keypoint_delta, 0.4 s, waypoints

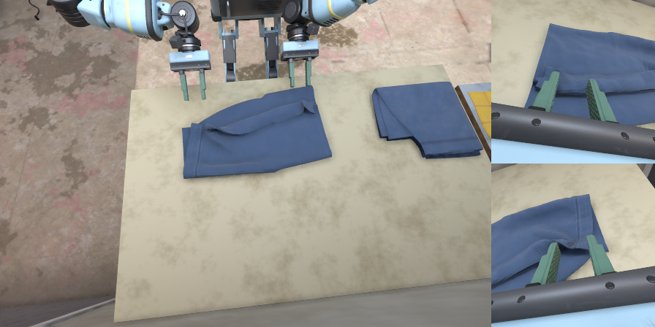R -151 607 445, 7 57 -82, -100 0 -9, 40. L 179 642 523, 8 51 -86, -100 -1 -9, 40. Base. Camera 739, 0 94 35, 100 0 0

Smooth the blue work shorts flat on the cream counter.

R500500500 L487428475497546537497545537 B500500500
